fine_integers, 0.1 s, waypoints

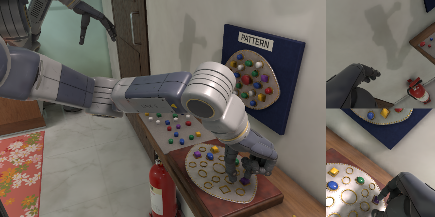R 506 -307 57, -8 0 -100, 100 -1 -8, 9, tips 15 30 125, 15 66 126, 7 43 74, -10 40 66, -22 39 60. L 334 341 231, 0 0 -100, -100 0 0, 96, tips 15 12 123, 21 -106 124, 4 -106 125, -13 -107 122, -28 -104 102. Base. Camera 228 -611 424, 31 83 -47, 93 -37 -4
50642,-30669,5725,-21898,-21721,781,935,1483,3041,12480,1486,6609,12646,666,4342,7428,-980,3984,6632,-2162,3916,5966,33362,34073,23123,-22204,22209,55,9600,1503,1200,12308,2111,-10566,12423,400,-10620,12530,-1254,-10691,12154,-2814,-10437,10222,0,0,0

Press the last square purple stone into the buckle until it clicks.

50263,-29084,6635,-21881,-21725,871,1303,1495,3045,12480,1386,7209,12746,663,4337,7431,-983,3976,6633,-2114,3832,5848,33379,34117,23165,-22207,22208,33,9600,1503,1200,12308,2110,-10566,12423,400,-10620,12530,-1254,-10691,12154,-2815,-10437,10222,18,-27,1
